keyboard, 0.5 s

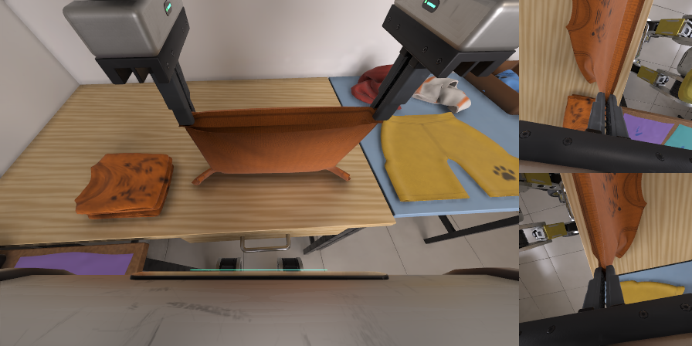R 171 156 204, 0 100 0, -6 0 100, 4. L -101 156 195, 0 100 0, 5 0 -100, 4. Base. Head 0 58. Camera 1232, 0 85 53, 100 0 0

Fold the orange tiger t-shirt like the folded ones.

R> a3 r51 s8 z2 L> a3 r51 s4 z2
